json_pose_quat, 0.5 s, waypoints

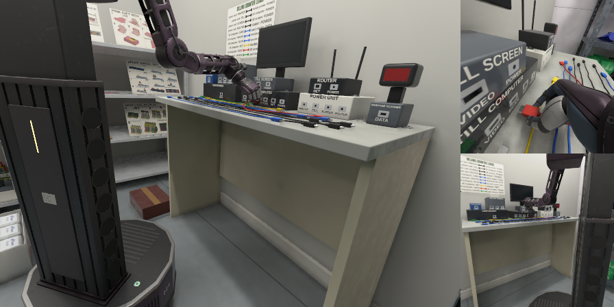R 393 -505 876, 42 -34 -85, -63 -78 0, 8, tips 13 24 104, 13 52 105, 5 37 58, -8 34 52, -18 33 47. Base. Camera -562 -605 939, 93 20 -31, 23 -97 6
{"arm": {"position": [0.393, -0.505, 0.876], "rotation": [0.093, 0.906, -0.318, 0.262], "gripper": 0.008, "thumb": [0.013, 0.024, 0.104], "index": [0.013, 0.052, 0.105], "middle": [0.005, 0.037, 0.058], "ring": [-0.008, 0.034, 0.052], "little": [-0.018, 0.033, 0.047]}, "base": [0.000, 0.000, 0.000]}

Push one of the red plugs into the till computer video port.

{"arm": {"position": [0.418, -0.455, 0.953], "rotation": [0.121, 0.882, -0.317, 0.328], "gripper": 0.000, "thumb": [0.015, 0.041, 0.098], "index": [0.016, 0.036, 0.099], "middle": [0.005, 0.037, 0.054], "ring": [-0.008, 0.034, 0.049], "little": [-0.017, 0.033, 0.045]}}
